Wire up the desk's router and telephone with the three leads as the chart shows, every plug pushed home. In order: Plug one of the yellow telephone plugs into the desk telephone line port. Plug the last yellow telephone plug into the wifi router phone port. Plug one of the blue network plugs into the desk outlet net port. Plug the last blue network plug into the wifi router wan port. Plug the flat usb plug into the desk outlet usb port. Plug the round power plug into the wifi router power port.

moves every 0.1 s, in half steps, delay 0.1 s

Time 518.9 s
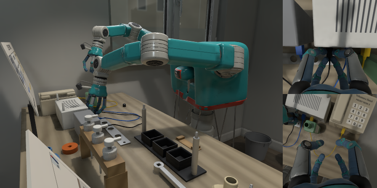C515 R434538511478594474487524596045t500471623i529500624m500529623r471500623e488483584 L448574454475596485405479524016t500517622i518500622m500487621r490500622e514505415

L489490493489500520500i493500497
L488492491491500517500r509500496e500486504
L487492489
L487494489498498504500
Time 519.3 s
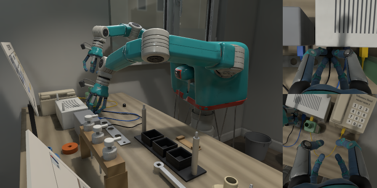C515 R434538511478594474487524596045t500471623i529500624m500529623r471500623e488483584 L447573453467592480407472525015t500515622i518500622m500487622r488500623e514503415

L487494489498498504500t500498499
Li494500498m500506497
L490496492
L497496495
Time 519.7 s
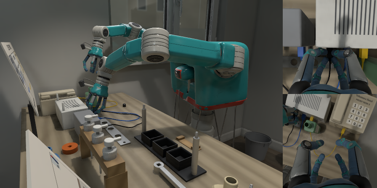C515 R434538511478594474487524596045t500471623i529500624m500529623r471500623e488483584 L447573453467592479407472525015t500515621i517500622m500486622r488500623e514503416

L501498497
L504500500
L505500501i495500498
Lm500505498
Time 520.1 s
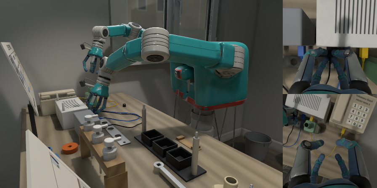C515 R434538511478594474487524596045t500471623i529500624m500529623r471500623e488483584 L447573453465591478408471525014t500515622i517500622m500488622r488500623e514502415

Lt500499500i498500499m500502499r506500497
hold
hold
hold
L498496497
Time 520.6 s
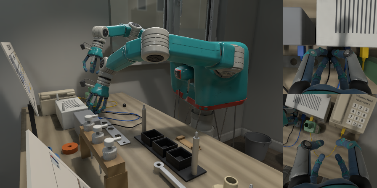C515 R434538511478594474487524596045t500471623i529500624m500529623r471500623e488483584 L447573453465591478408471525015t500515622i517500622m500487622r488500623e514502415

L493494492
L490494492
L489496490t500499499i497500499m500504499r509500496
L489496490t500498499i496500498m500505498
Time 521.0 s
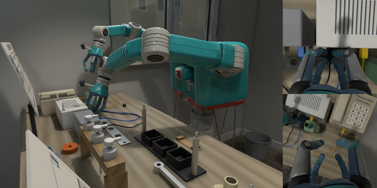C515 R434538511478594474487524596045t500471623i529500624m500529623r471500623e488483584 L447573453466592479408471525015t500515622i517500622m500487622r487500623e514502415

L488496488r511500495
Li495500498m500506497r510500495
L489496490
L494496494
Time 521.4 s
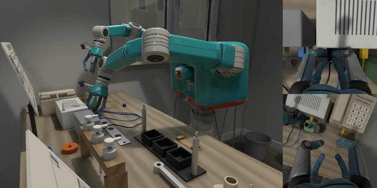C515 R434538511478594474487524596045t500471623i529500624m500529623r471500623e488483584 L447573453466592479407472525014t500514621i516500621m500487622r487500623e514503415

L501498497
L503500498
L504500500m500505498
Li496500499
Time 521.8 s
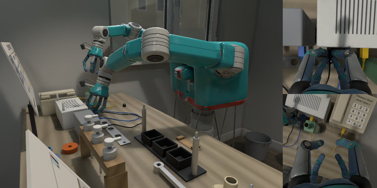C515 R434538511478594474487524596045t500471623i529500624m500529623r471500623e488483584 L447573453465591478408471525014t500515622i516500621m500488621r488500623e514502415

L503498501i497500499m500503499r509500496
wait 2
L503496501r506500497
L504496502t500499500i499500500m500501500r502500499
L505494501t500501500i501500500m500499500r499500500
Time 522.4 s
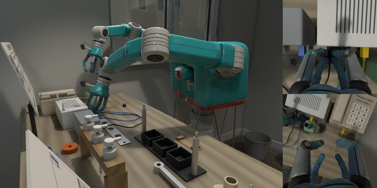C515 R434538511478594474487524596045t500471623i529500624m500529623r471500623e488483584 L447573453465591478408471525013t500514621i515500622m500488622r488500623e514502415

L506492503t500503500i503500500m500497500r497500500
L510486506t500505500i504500500m500496500r496500500
L514478508502500499500t500507500i506500500m500492500r492500500
L518464511509500488500t500512501i512500501m500485501r484500500
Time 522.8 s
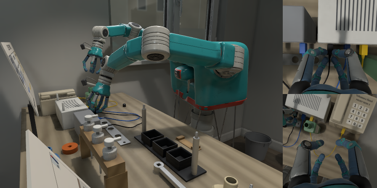C515 R434538511478594474487524596045t500471623i529500624m500529623r471500623e488482584 L449571454466591479408471525021t500519621i519500622m500485621r485500623e515500415

L523448512513500479500i510500501
L535428517510502485500t500507501m500489501
L546416519501504497500t500503501i504500501
L545422513485502522500m500497501
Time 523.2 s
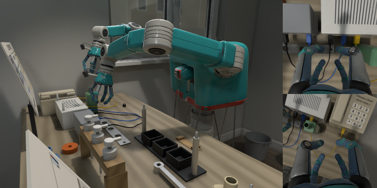C515 R434538511478594474487524596045t500471623i529500624m500529623r471500623e488483584 L455559457475596485405479524043t500528622i528500622m500472622r472500623e516496413

L538440506473502541500
L528460504477502539500
L518472503484502528500
L510486501490500515500
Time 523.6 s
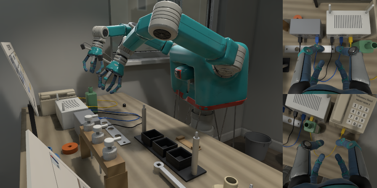C515 R434538511478594474487524596045t500471623i529500624m500529623r471500623e488483584 L462547458450581471415459531046t500529623i529500623m500470623r471500623e522482413

hold
hold
hold
hold
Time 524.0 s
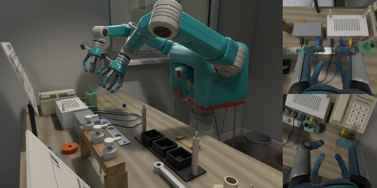C515 R434538511478594474487524596045t500471623i529500624m500529623r471500623e488483584 L463547458448580469415457532046t500529623i529500623m500470623r471500623e522482413

hold
hold
hold
hold
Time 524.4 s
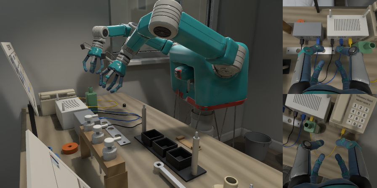C515 R434538511478594474487524596045t500471623i529500624m500529623r471500623e488483584 L463547458448580469415457532046t500529623i529500623m500470623r471500623e522482413

hold
hold
hold
hold
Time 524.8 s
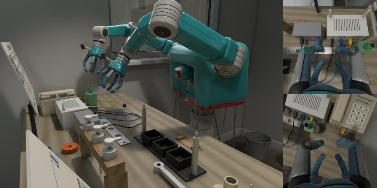C515 R434538511478594474487524596045t500471623i529500624m500529623r471500623e488483584 L463547458448580469415457532046t500529623i529500623m500470623r471500623e522482413

done
